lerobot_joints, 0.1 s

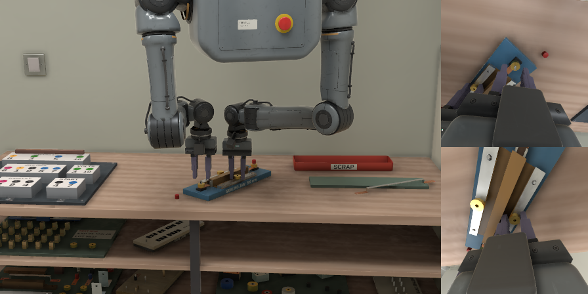R joints -5 4 -35 95 2 -88 51, 331 -47 45, 1 0 -100, -31 -95 0, 26. L joints -13 0 -15 104 -67 -94 -120, 280 85 74, 0 0 -100, 37 93 0, 32. Torso joints 635. Base. Camera -1661 489 713, 94 -23 -27, -24 -97 -1
{"right_j1.pos": -5.4, "right_j2.pos": 3.9, "right_j3.pos": -34.7, "right_j4.pos": 94.6, "right_j5.pos": 1.5, "right_j6.pos": -87.6, "right_j7.pos": 51.4, "right_grip.pos": 28, "left_j1.pos": -12.8, "left_j2.pos": -0.1, "left_j3.pos": -15.4, "left_j4.pos": 103.9, "left_j5.pos": -66.5, "left_j6.pos": -93.8, "left_j7.pos": -120.2, "left_grip.pos": 34, "t1.pos": 635.1, "forward.pos": 0.0, "left.pos": 0.0, "turn_left.pos": 0.0}

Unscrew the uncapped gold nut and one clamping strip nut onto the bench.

{"right_j1.pos": -5.6, "right_j2.pos": 3.9, "right_j3.pos": -34.3, "right_j4.pos": 94.7, "right_j5.pos": 1.4, "right_j6.pos": -87.6, "right_j7.pos": 51.2, "right_grip.pos": 28, "left_j1.pos": -9.5, "left_j2.pos": 5.8, "left_j3.pos": -21.7, "left_j4.pos": 100.1, "left_j5.pos": -64.4, "left_j6.pos": -88.1, "left_j7.pos": -115.1, "left_grip.pos": 34, "t1.pos": 635.1, "forward.pos": -0.1, "left.pos": 0.1, "turn_left.pos": 0.0}
